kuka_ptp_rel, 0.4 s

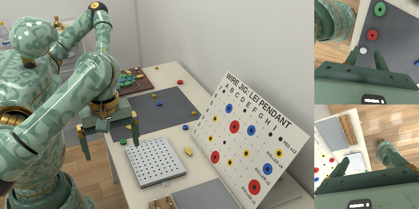R joints 167 68 -116 101 -130 157 -138, 419 -400 314, 0 0 -100, -97 -26 -1, 110. L joints -39 143 52 142 117 -71 45, 354 160 54, 0 1 -100, 93 37 0, 46. Torso joints 190. Base. Camera 505 -966 812, 4 83 -56, 99 -9 -5

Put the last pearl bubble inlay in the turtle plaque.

R: PTP_REL {A1 -0.37, A2 0.14, A3 0.18, A4 0.13, A5 0.05, A6 -0.23, A7 0.23}
L: PTP_REL {A1 -7.74, A2 1.42, A3 5.89, A4 -0.77, A5 -2.23, A6 -4.84, A7 6.40}
SET_torso({t1 1.3})
